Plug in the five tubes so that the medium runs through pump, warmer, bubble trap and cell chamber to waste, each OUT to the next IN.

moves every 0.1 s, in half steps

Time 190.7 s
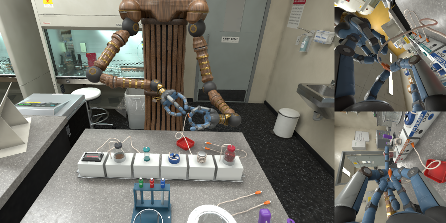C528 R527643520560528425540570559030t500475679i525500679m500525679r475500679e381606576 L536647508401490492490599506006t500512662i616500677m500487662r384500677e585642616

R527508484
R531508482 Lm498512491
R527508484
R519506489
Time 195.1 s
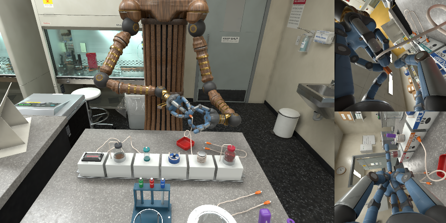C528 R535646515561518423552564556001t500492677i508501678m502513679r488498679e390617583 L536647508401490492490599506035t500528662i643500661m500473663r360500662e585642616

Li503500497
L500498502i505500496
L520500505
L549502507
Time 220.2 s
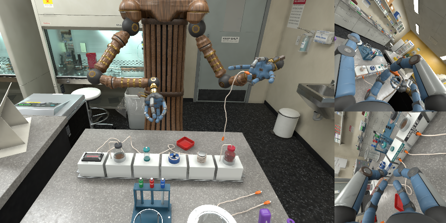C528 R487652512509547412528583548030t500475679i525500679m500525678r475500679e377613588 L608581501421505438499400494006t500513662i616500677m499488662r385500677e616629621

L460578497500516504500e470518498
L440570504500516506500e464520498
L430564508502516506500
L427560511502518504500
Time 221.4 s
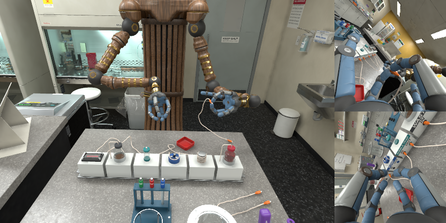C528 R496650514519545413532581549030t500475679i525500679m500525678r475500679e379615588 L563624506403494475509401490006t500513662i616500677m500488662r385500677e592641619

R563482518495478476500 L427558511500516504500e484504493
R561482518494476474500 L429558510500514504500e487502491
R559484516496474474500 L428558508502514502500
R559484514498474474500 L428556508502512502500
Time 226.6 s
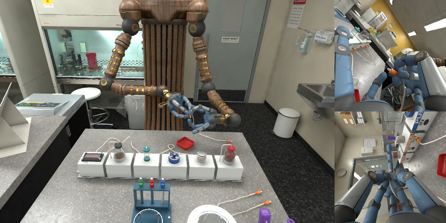C528 R536645517557518420554565554006t500488679i513501679m500513678r487500679e394629597 L536647509401490492511401487035t500527663i638500664m500472663r366500667e584643617

Rt500509495i485499492m500489494r514500493 Li510500492r488500491
hold
Rr514500492 Lr495500496
Li502500498
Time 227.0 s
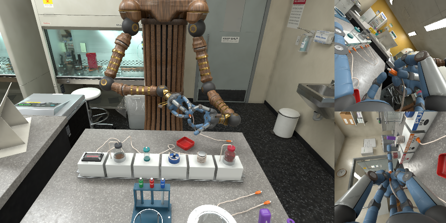C528 R536645517557518420554565554006t500488679i513501680m501514678r487500679e394629597 L536647509401490492511401487036t500528663i645500659m500472663r356500659e584643617

L514500503r499500499
L540502505r497500497
L563504508498500498500
L577508507496498496500
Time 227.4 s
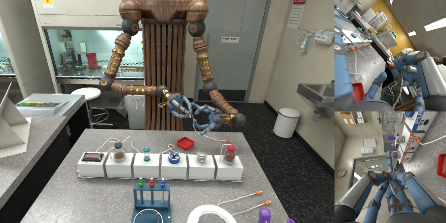C528 R535645517557518420554565554006t500488679i513501680m501514678r487500679e394629597 L546648510401490491511401488036t500528663i646500657m500472663r356500660e587642616

R494506498500500504500 L568506506487496491500e538484494
R485516491499502510500 L548504505479494483500
R477526485495504516500 L532502504475494480500
R473532484492504525500 L524502504473496478500
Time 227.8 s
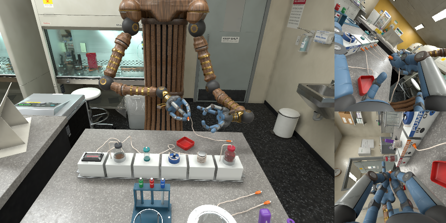C528 R532650514554521418549571551006t500488679i513501680m501514678r487500679e393628595 L557650511401501488499400505036t500528663i646500657m500472663r356500660e591640617

R473532482492504531500 L524502502473496478500
R475534482494504532500e502484470 L522502503473496478500
R475532482494504534500 L522502503473496478500
R477528483494504534500i484499491m499487493 L520502503473498478500
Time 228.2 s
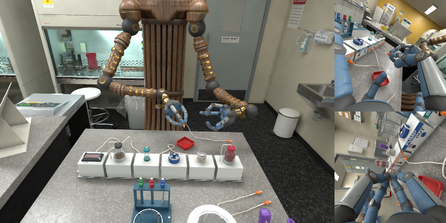C528 R526658509545529416530584545006t500488679i513501680m501514678r487500679e393624589 L563652511403515483481405525036t500528663i646500657m500472663r356500660e592641620

R477526485494502534500i485499491m499488493 L518502503473500478500
R477528485494502536500 L518502503473500478500
R479528485496502536500 L516500503475500478500
R479524485498502534500 L516502503474502476500
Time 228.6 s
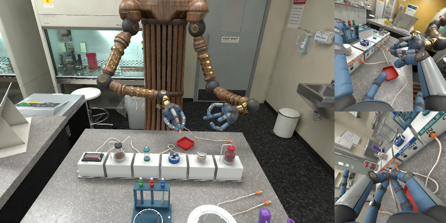C528 R522665505535537414507591541006t500488679i513501680m500514678r487500679e395619581 L567653511406527479466417544036t500528663i646500657m500472663r356500660e592641621

R479524487498500534500 L516502503474502476500
R479524487498500536500 L514502501474504476500
R481526487500500536500 L514502501476504475500
R481526485500500536500 L516504501476504475500
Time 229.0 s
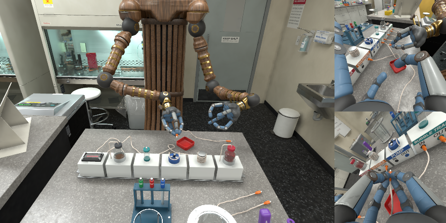C528 R517671502524544413481590540006t500488679i513501679m500514678r487500679e399614573 L571654510412540475453435560036t500528663i646500657m500472663r356500660e592641623

R479526483502498536500 L514504503476506475500e510496505
R479524483502498534500 L514502503476508475500
R479526481502498534500 L516502501476508475500
R479528481504498536500 L514504501478508473500
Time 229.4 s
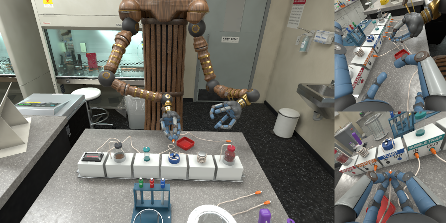C528 R512678497513550414457581540006t500488679i513501679m500513678r487500679e404609566 L575656510419552472447457573036t500528663i646500657m500472663r356500660e593641625

R479530477506496536500 L514504501480510473500
R480530473506496534500 L512504501480512473500
R480532469506496534500 L512504501480512473500
R480532463508496532500 L514504501480512473500
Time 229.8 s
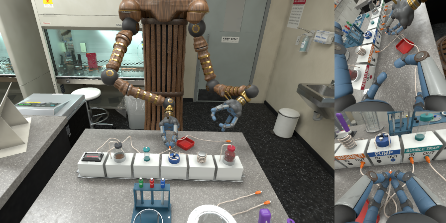C528 R508684491503555416438567541006t500488679i513501679m500513678r487500679e411604560 L579658510427562470447477582036t500528663i646500657m500472663r356500660e593641626

R481532459507496524500 L516504501480512475500
R485532455503498514500 L514506501482512475500
R491526458 L512504501484512475500
R496516468i484499491r515500491 L510504501487512477500
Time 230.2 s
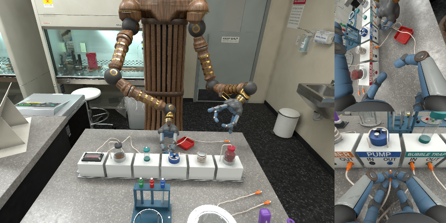C528 R506692481498557418430558542006t500488679i513501679m500513678r487500679e417602557 L583660510437571467453499588036t500528663i646500657m500472663r356500660e593641627

R497508482t500511494i483499490m500485492r517500490 L510502501489510481500e514496501
R498502494t500510494i484499491m500487492r515500491 L508502501493508486500
Rt500509495i485499492m500488493r514500492 L504500502496504492500
L500498502498502496500
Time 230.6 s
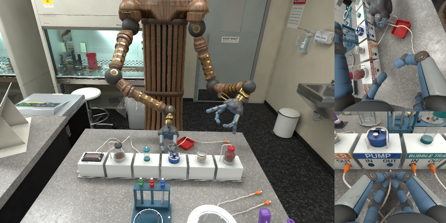C528 R506693479498557418430558542006t500488679i513501680m500513678r487500679e418602557 L585661509443575466459510591036t500528663i646500657m500472663r356500660e595641627

hold
hold
hold
hold
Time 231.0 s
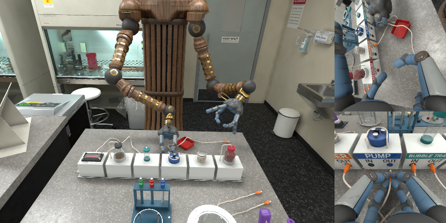C528 R505693479498557418430558542006t500488679i513501680m500513678r487500679e418602557 L585661509443575467459510591036t500528663i646500657m500472663r356500660e595641627

hold
L498498500
hold
hold
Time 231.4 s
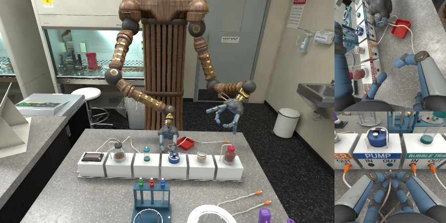C528 R505693479498557418430558542006t500488679i513501680m500513678r487500679e418602557 L585661509443575467459510591036t500528663i646500657m500472663r356500660e595641627

hold
hold
hold
hold
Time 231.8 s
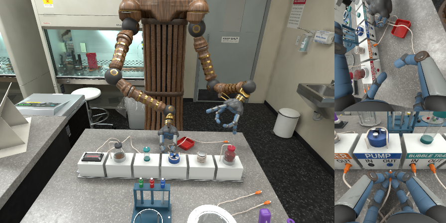C528 R505693479498557418430558542006t500488679i513501680m500513678r487500679e418602557 L585661509443575467459510591036t500528663i646500657m500472663r356500660e595641627

hold
R498498494490498501500
R499498488482496501500
R499500490482496501500i484499491m500487493r515500492
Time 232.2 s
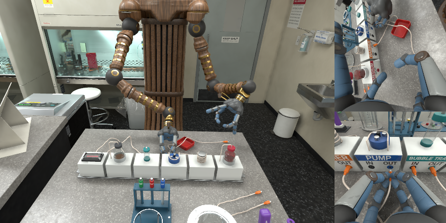C528 R506693477499550414429561536006t500488679i513501680m500513678r487500679e419603557 L585661509443575467459510591036t500528663i646500657m500472663r356500660e595641627

R500498494484498501500i485499491m500488493r514500492
R500498494
R498498492
R495498488
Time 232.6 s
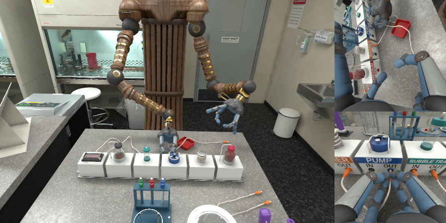C528 R506693475500546411429562532006t500488679i513501680m500513678r487500679e421604558 L585661509443575467459510591036t500528663i646500657m500472663r356500660e595641627

R495496488
R495496490t500510494i484499490m500486492r516500490
Rt500511493i482499489m500485491r518500489
Rt500512493i480499488m500483490r519500488
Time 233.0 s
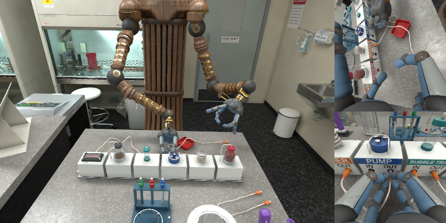C528 R506693474500546411429562532005t500488678i512501679m500513678r487500679e421604558 L585661509443575467459510591036t500528663i646500657m500472663r356500660e595641627

hold
Rt500515491i476499485m500479487r524500485
R495496488t500524483i463499472m500466474r537500472
R495496482t500530477i456499462m500458465r544500463
